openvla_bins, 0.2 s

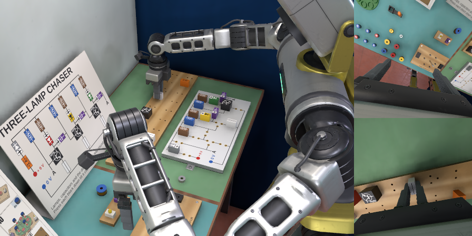R -68 -90 1535, -1 77 64, 36 -59 72, 15. L -92 177 880, -1 77 64, 12 -63 77, 110. Base. Camera 1704, 1 -77 -64

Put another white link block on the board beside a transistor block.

128 122 123 128 128 128 0 128 128 128 128 128 128 255 128 128 128
